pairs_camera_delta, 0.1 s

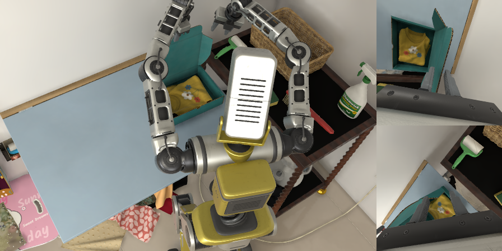R 131 -397 1702, -32 27 91, 94 20 27, 50. L -56 -357 1628, -17 40 90, -49 -83 28, 24. Base. Camera 1460, 7 -56 -82

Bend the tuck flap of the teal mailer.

R: position x=+0 y=+0 z=+0 | L: position x=-1 y=+3 z=+7 rotation rx=-2.1 ry=+0.9 rz=-0.8 grip=-12 | base forward=+0 left=+0 turn_left=+0.0
